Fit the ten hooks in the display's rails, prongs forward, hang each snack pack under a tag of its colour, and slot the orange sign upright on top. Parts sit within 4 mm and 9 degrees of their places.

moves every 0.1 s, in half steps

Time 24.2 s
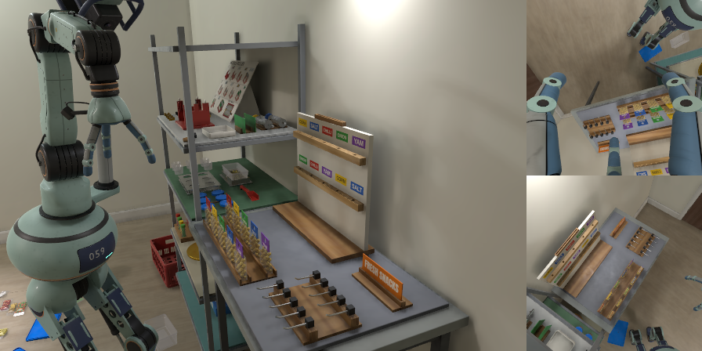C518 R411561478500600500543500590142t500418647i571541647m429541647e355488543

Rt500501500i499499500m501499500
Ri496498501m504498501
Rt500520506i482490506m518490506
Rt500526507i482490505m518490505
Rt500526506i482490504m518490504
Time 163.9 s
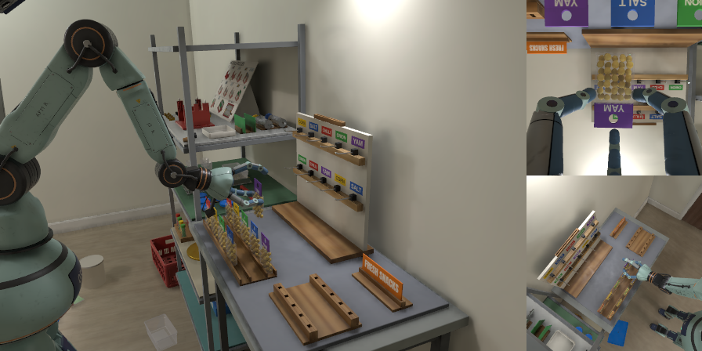C518 R492599522586537534486454587074t500462647i532519647m449530647e403497492

R554500589
R552512586
R553520585
R554528582
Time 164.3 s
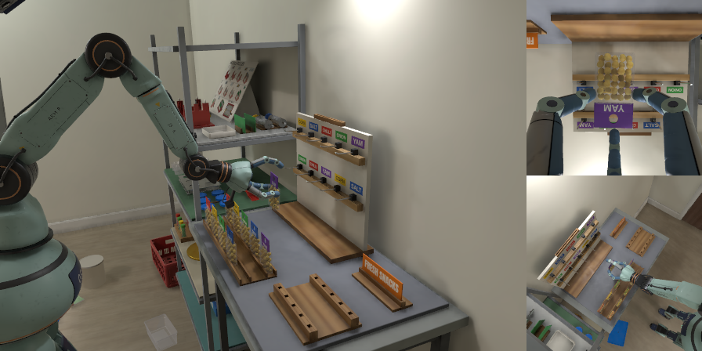C518 R504602540586537534486454587074t500462647i532519647m449530647e407504502

R556534581
R557540575
R558542570
R557536558
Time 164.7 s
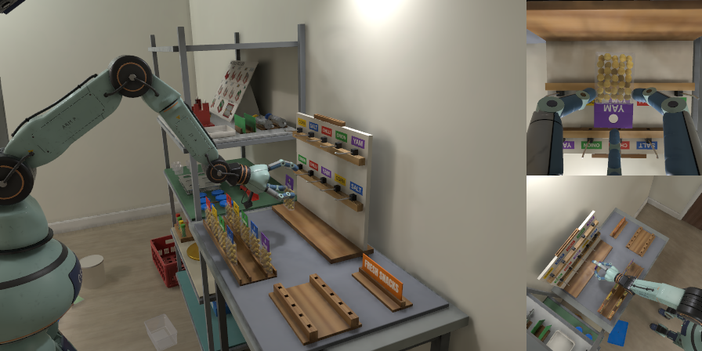C518 R517610557586538534486454587074t500462647i532519647m449530647e415516511

R555528545
R549516532
R540508519
R525502507
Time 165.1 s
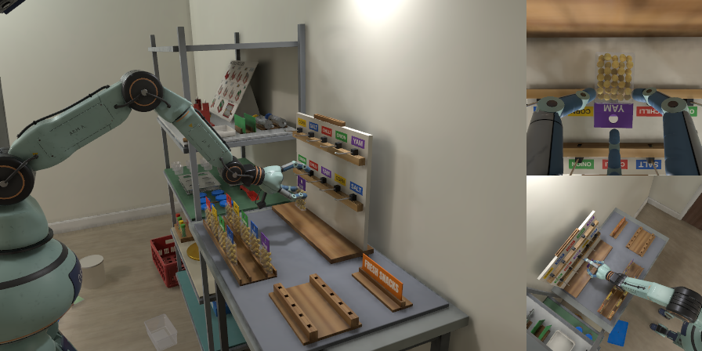C518 R526613563586537534486454587074t500462647i532519647m449530647e419526515

hold
hold
hold
R506500505498498501500
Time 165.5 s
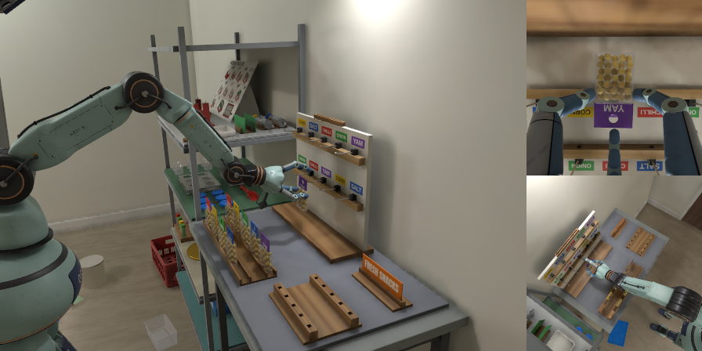C518 R527613563586537534485454587074t500462647i532519647m449530647e420527515

R514502510497498499500
R517506510
R518508509
R518506509
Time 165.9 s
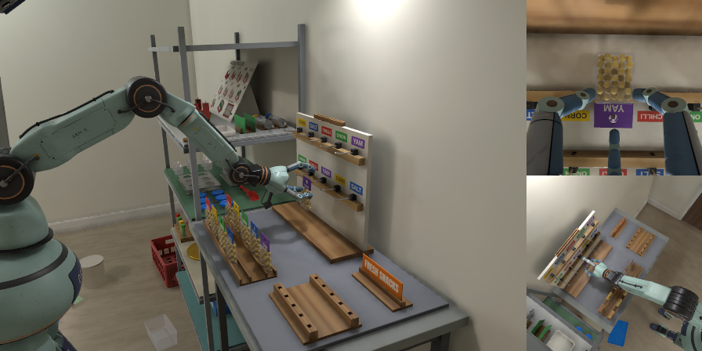C518 R531614566586538534485455588074t500462647i532519647m449530647e421530516

R517508508
R519506506
R519504506
R516506506
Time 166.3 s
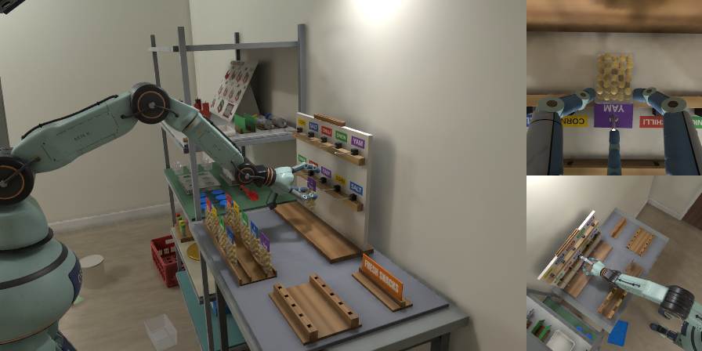C518 R535615567586538534485455588074t500462647i532519647m449530647e423534516

R515508507
hold
hold
R500498500
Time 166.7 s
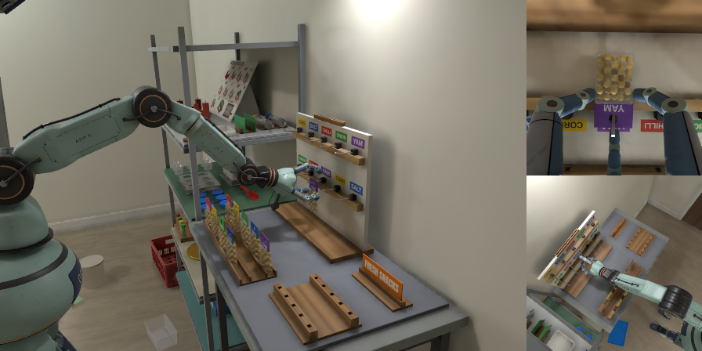C518 R536616568586538534485455588074t500462647i532519647m449530647e423537517

hold
hold
Rt500488500i510506500
Rt500479499i514508500
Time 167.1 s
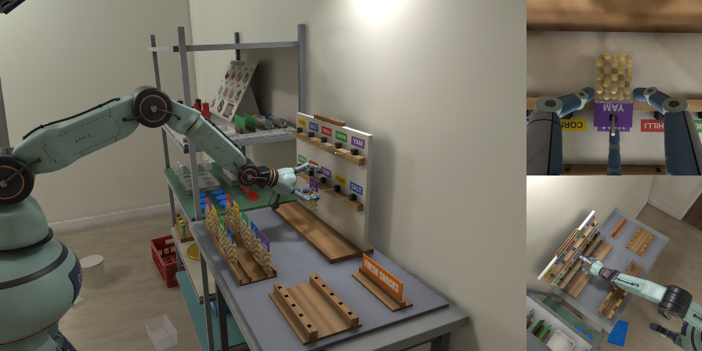C518 R536616568586538534485455588080t500456647i535521647m449530647e423537517

Rt500478499i515509500
Rt500492499i508505499
Rt500505500i500500499
Rt500509501i497498500
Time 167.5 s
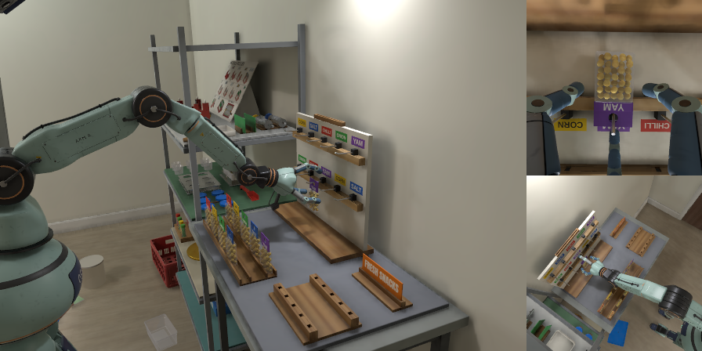C518 R536616568586538534485455588095t500446646i545527646m449530647e423537517

Rt500507500
Rt500504500i498498500
hold
hold
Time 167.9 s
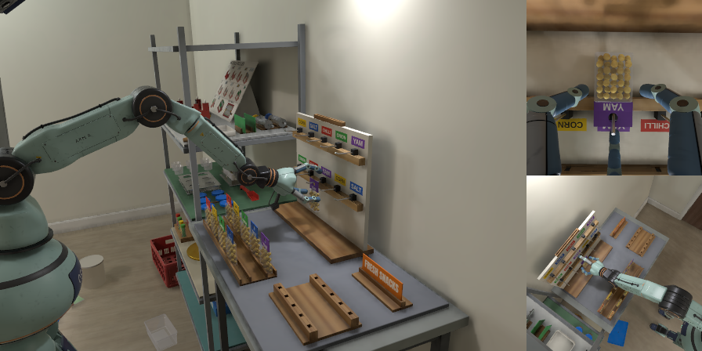C518 R536616568586538534485455588089t500451646i543525646m449530647e423537517

hold
hold
hold
hold
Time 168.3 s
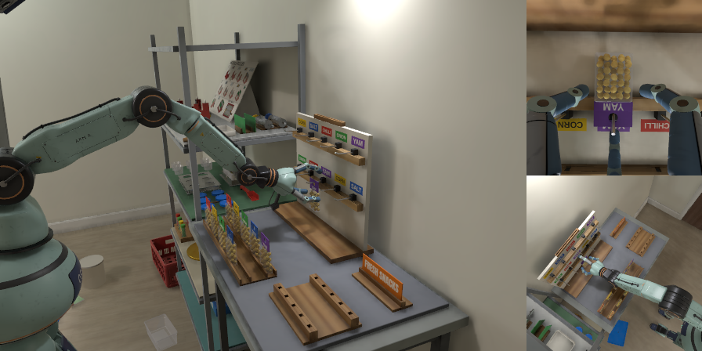C518 R536616568586538534485455588089t500451646i543524646m449530647e423537517

hold
hold
hold
hold
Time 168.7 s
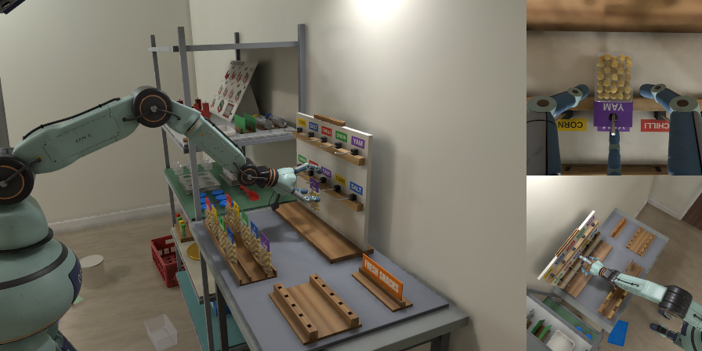C518 R536616568586538534485455588089t500451646i543524646m449530647e423537517

hold
hold
hold
hold
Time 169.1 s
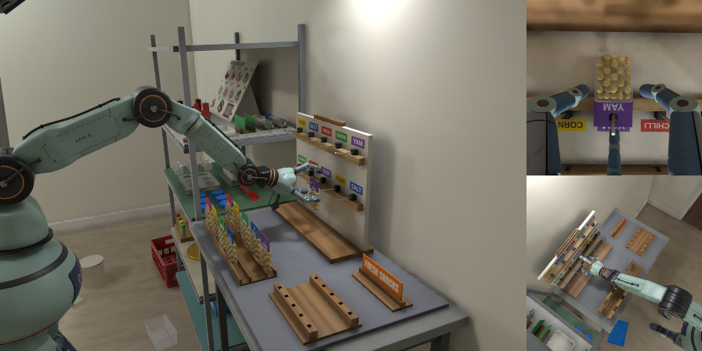C518 R536616568586538534485455588089t500451646i543524646m449530647e423537517

hold
hold
hold
hold
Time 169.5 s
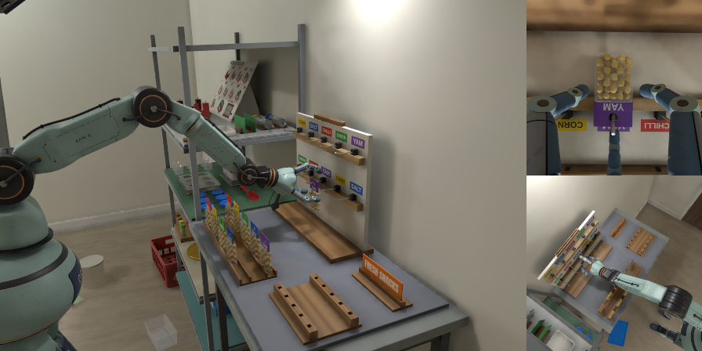C518 R536616568586538534485455588089t500451646i543524646m449530647e423537517

R483500492
R463500484
R445494477
R436488474
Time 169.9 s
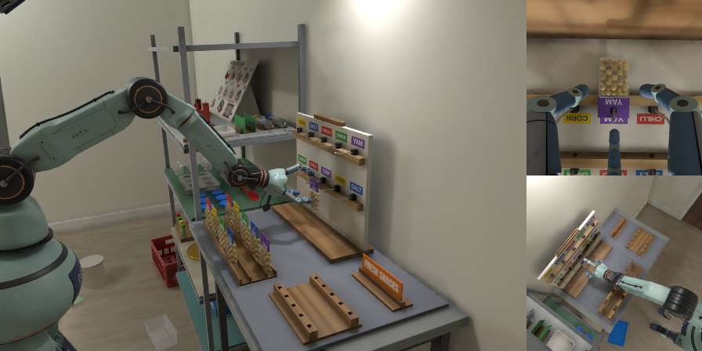C518 R527615564586537534485455588089t500451646i543524646m449530647e421531516

R427474468
R421460462
R420448458
R421442455
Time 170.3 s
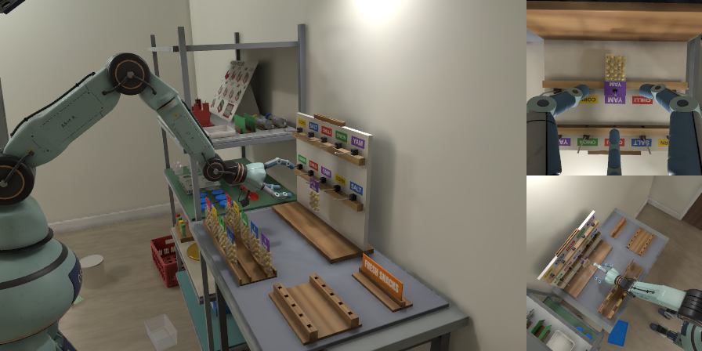C518 R510606556586537535484455588089t500451646i543524646m449530647e413515512

R422440454
R422440454
R424444453
R423448448
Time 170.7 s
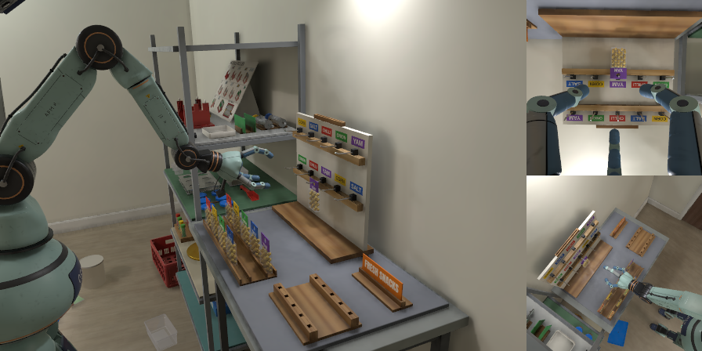C518 R493594546586537535484455588089t500451646i543524646m449530647e400499505

R425456445501500502500
R430470444
R441492446
R452514451500502500500
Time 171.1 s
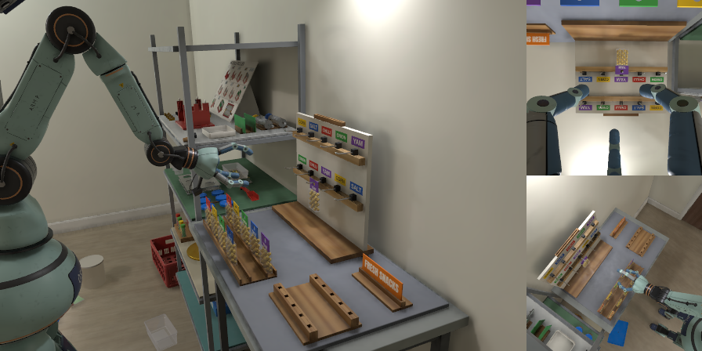C518 R479590534586538535485454588089t500451646i543524646m449530647e390489498

R464538454
R473558458
R481578458
R482588459
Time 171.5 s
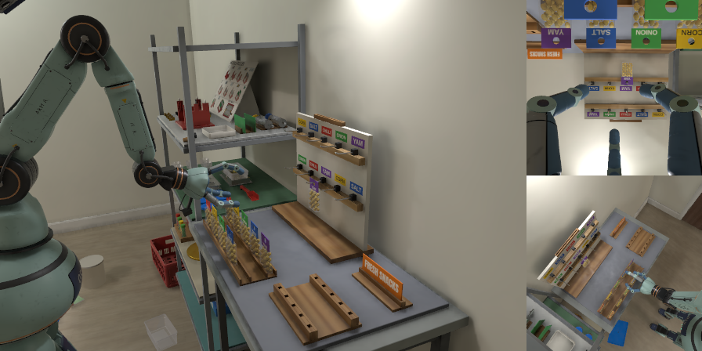C518 R473604525586538534485454588089t500451646i543524646m449530647e397494497

R481584462
R478568464
R472550466
R474528472
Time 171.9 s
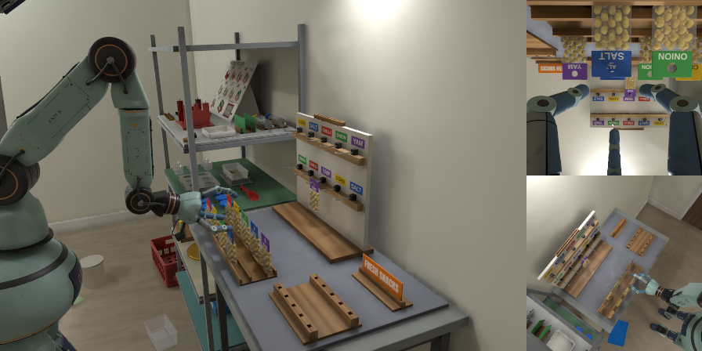C518 R468617517586538534485454588089t500451646i543524646m449530647e411506496

R483512485
R494504495
hold
hold
R504516502502500499500
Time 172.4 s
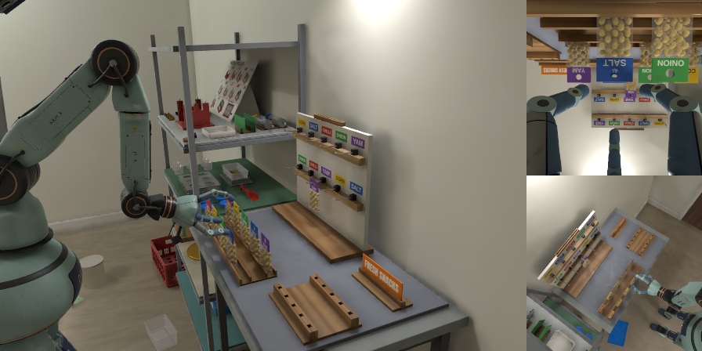C518 R466618516586538534485454588089t500451646i543524646m449530647e413508496

R508532504
R512544506
R511548505501500502500
R509548503
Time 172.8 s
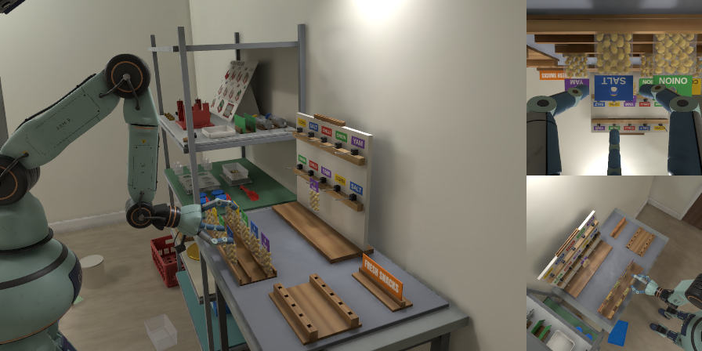C518 R468626517586537534485453587089t500451646i543524646m449530647e420517497

R508542502
R506534501
R503526501
hold
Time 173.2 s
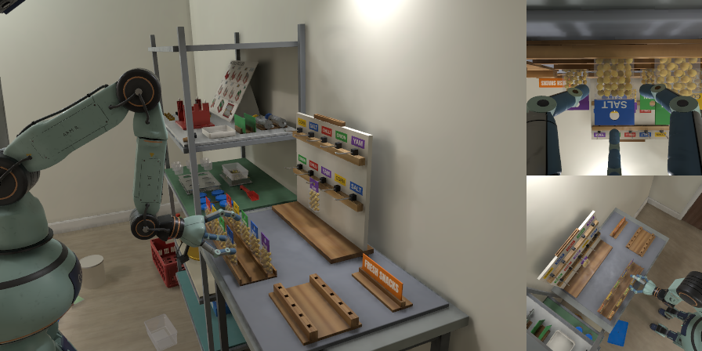C518 R470634517586537535486453587089t500451646i543524646m449530647e424525498

R500504500
hold
hold
Rt500511500i492495500
Ri490494500
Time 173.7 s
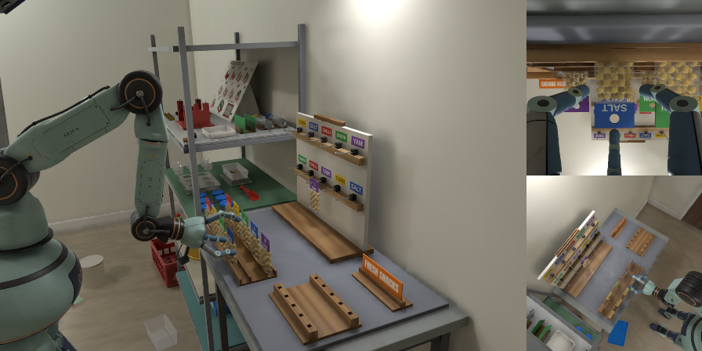C518 R470634517586538534486453587086t500454647i541524646m449530647e425525498

hold
hold
Rt500502500i497498500
Rt500503500i496498500
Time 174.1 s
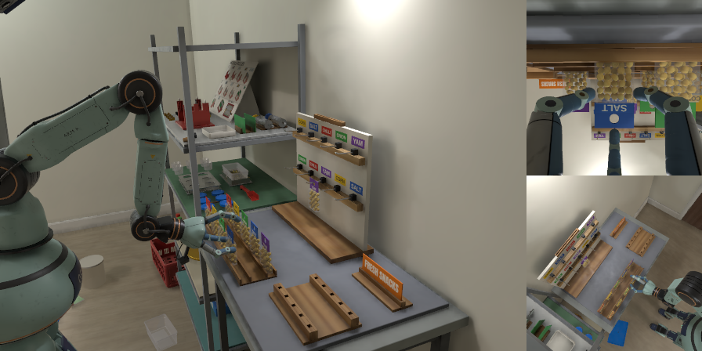C518 R470634517586538534486453587076t500461647i534520647m449530647e425525498

Rt500505500i494497500
Rt500506500i494496500
Rt500506499i494495499
Ri495493498
hold
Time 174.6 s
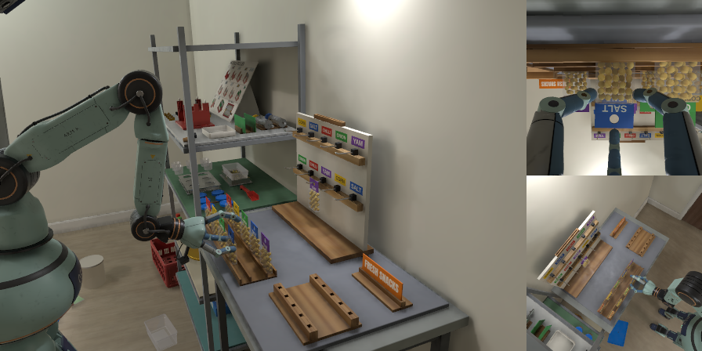C518 R470634517586538534486453587073t500463647i532520647m449530647e425525498

hold
R501478502
R501452502
R500430500
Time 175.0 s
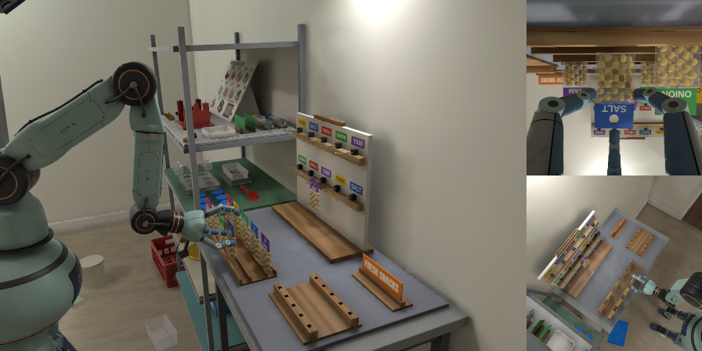C518 R470628518586538534486453587073t500463647i532520647m449530647e422520498

R500420500
R506420501
R514428500
R532432500
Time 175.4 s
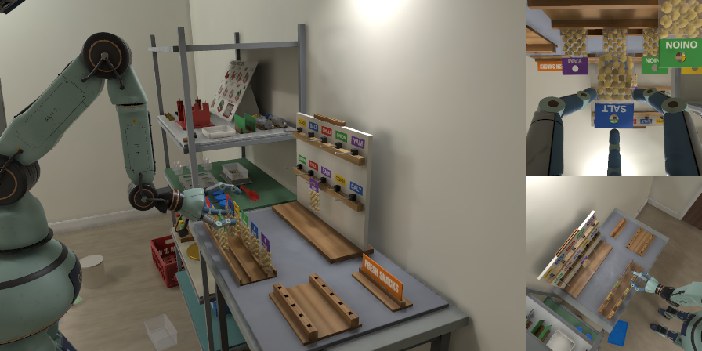C518 R472611517586538534486453587073t500463647i532520647m449530647e409504495

R550438499
R573448501
R589458502
R598470501
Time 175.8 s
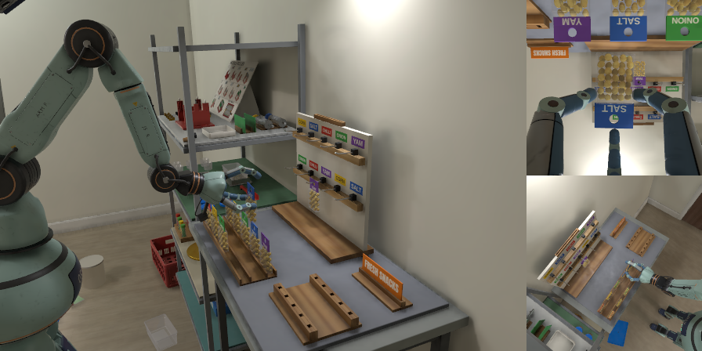C518 R489601518586538535485453587073t500463647i532520647m449530647e403497491

R603482502499500498500
R603500502
R604512503
R602524503
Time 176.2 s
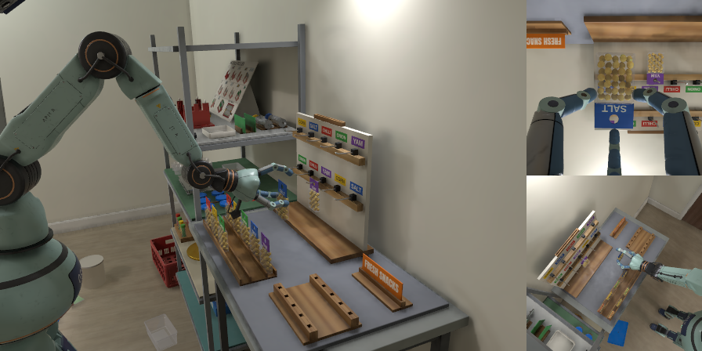C518 R511601518586537534485454587073t500463647i532520647m449530647e410503490

R598532505
R595540507
R592544510
R583540511
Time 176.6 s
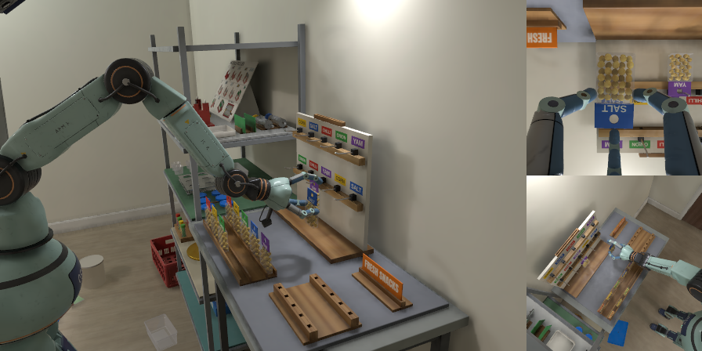C518 R532609520586537534485454587073t500463647i532520647m449530647e422518491

R572532513
R556520515
R540510516
R521504510
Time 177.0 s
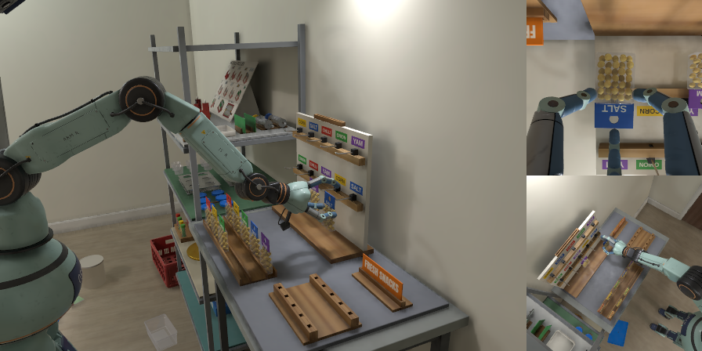C518 R543612523586537534485454587073t500463647i532520647m449530647e428528492

R507502503
R500500500
hold
hold
hold
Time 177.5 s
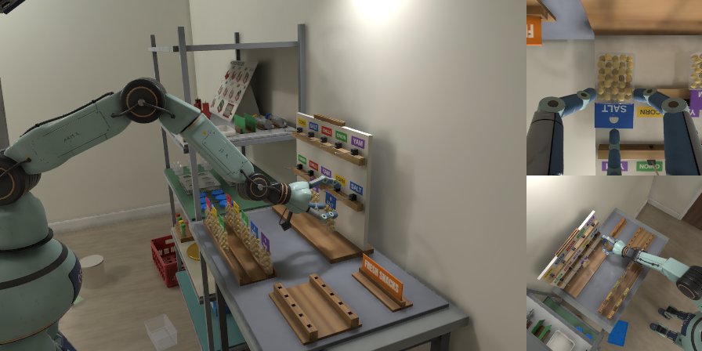C518 R544612523586537534485454587073t500463647i532520647m449530647e428529492

R508502504497500499500
R516504509497498499500
R518508509
R517508508
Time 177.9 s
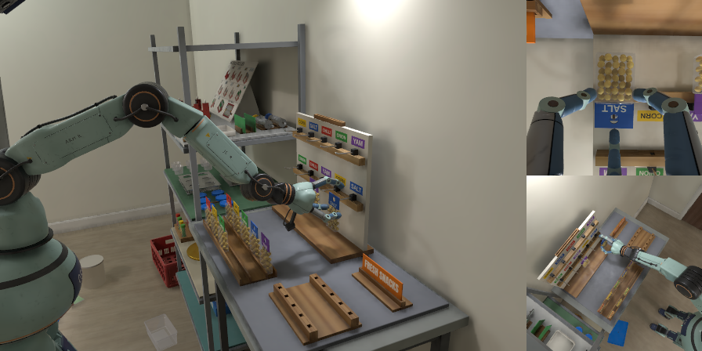C518 R547614524586537534484455588073t500463647i532520647m449530647e429532493

R517508508
R517508508
R517506508
R517504508
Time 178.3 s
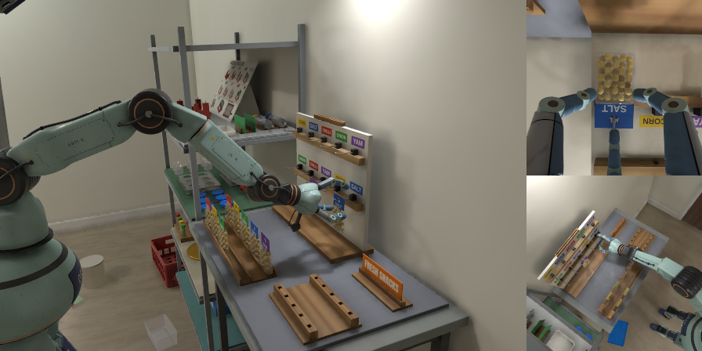C518 R551615526586537534484455588073t500463647i532520647m449530647e431536493

R517506508
R515506507
R507506503
hold
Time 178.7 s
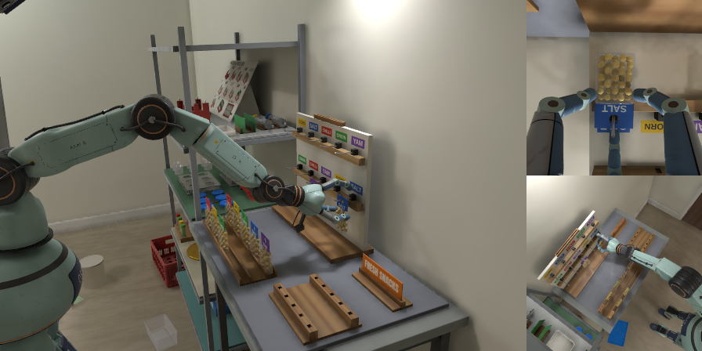C518 R553616527586537534484455588073t500463647i532520647m449530647e432540494

hold
hold
Rt500481499i512507500
Rt500479499i514508500
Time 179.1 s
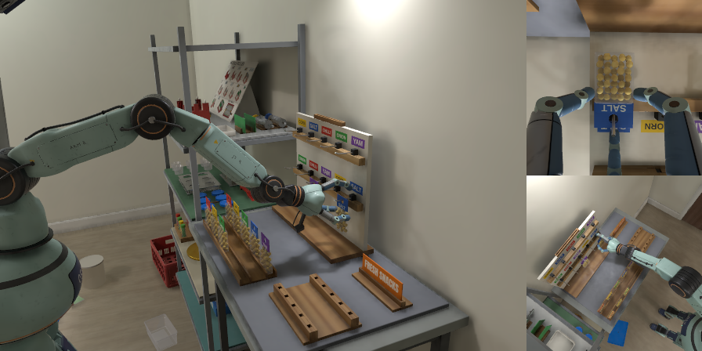C518 R553616527586537534484455588082t500454647i536522647m449530647e432540494

Rt500478499i515509500
Rt500495499i506503499
Rt500506500i499499499
Rt500509501i496497500
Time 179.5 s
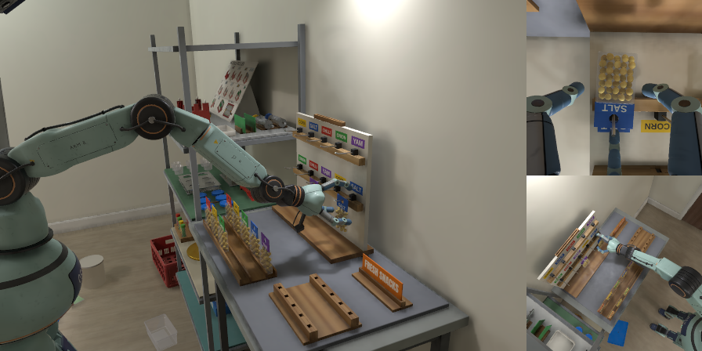C518 R553616527586537534484455588094t500446646i544527646m449530647e432540494

Rt500507501
hold
Rt500502500
hold
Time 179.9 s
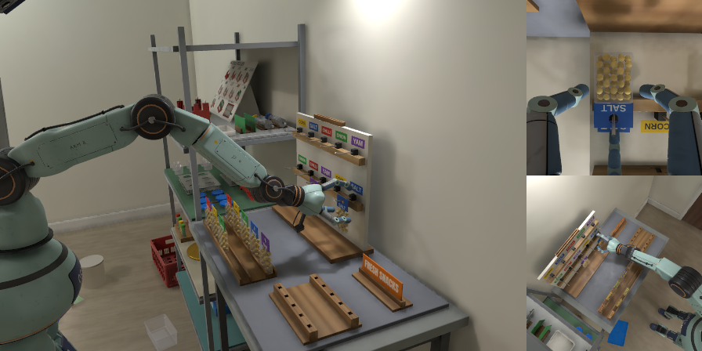C518 R553616527586537534484455588089t500451647i542525647m449530647e432540494

hold
hold
hold
hold
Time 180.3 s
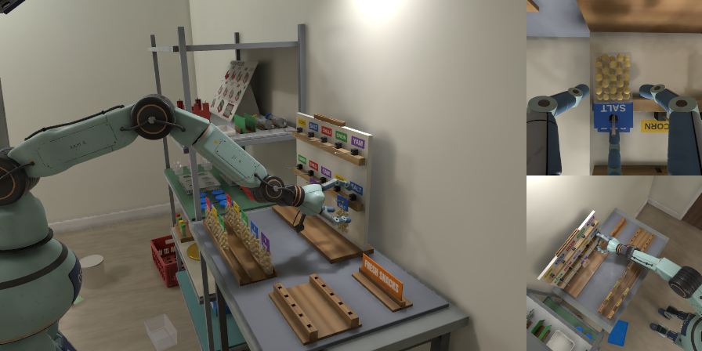C518 R553616527586537534484455588089t500451647i542525647m449530647e432540494

hold
hold
hold
hold
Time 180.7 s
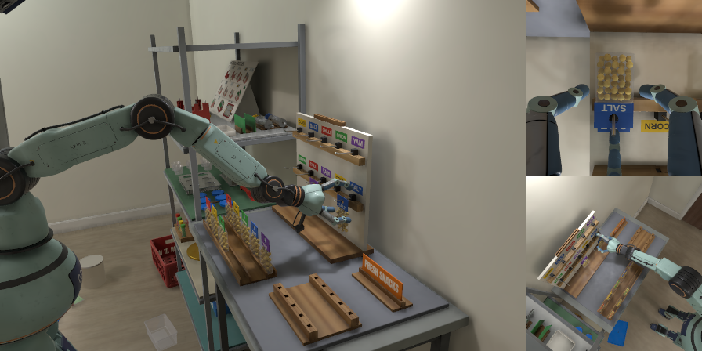C518 R553616527586537534484455588089t500451647i542525647m449530647e432540494

hold
hold
hold
hold
